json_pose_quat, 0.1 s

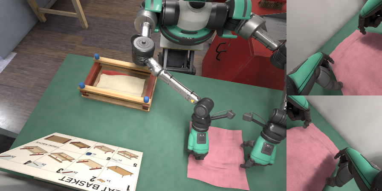R 709 34 842, -3 0 -100, 99 11 -3, 47, tips 15 5 124, 15 89 126, 6 44 75, -10 40 66, -21 39 59. L 724 231 845, -2 0 -100, -97 24 2, 46, tips 15 -5 125, 15 -88 126, 6 -43 75, -10 -40 66, -22 -39 60. Base. Camera 845 -183 1511, -48 -4 -88, -10 100 1
{"right": {"position": [0.709, 0.034, 0.842], "rotation": [0.011, -0.669, -0.743, 0.012], "gripper": 0.047, "thumb": [0.015, 0.005, 0.124], "index": [0.015, 0.089, 0.126], "middle": [0.006, 0.044, 0.075], "ring": [-0.010, 0.040, 0.066], "little": [-0.021, 0.039, 0.059]}, "left": {"position": [0.724, 0.231, 0.845], "rotation": [0.007, 0.617, -0.787, -0.006], "gripper": 0.046, "thumb": [0.015, -0.005, 0.125], "index": [0.015, -0.088, 0.126], "middle": [0.006, -0.043, 0.075], "ring": [-0.010, -0.040, 0.066], "little": [-0.022, -0.039, 0.060]}, "base": [0.000, 0.000, 0.000]}

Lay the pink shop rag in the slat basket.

{"right": {"position": [0.730, 0.033, 0.842], "rotation": [0.005, -0.669, -0.743, 0.006], "index": [0.015, 0.088, 0.125], "ring": [-0.010, 0.040, 0.067]}, "left": {"position": [0.743, 0.229, 0.846], "rotation": [0.000, 0.617, -0.787, 0.001], "thumb": [0.016, -0.005, 0.124], "index": [0.015, -0.089, 0.126], "little": [-0.021, -0.039, 0.060]}}
